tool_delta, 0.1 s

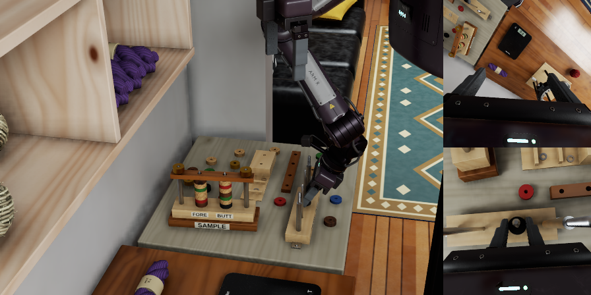R 181 970 1387, -48 87 13, 25 0 97, 30. L 91 428 1021, 0 100 0, 30 0 -95, 110. Base. Camera 1014, -2 50 86, 100 4 0

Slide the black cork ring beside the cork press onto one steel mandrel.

R500500500500500500516 L500500500 B500500500
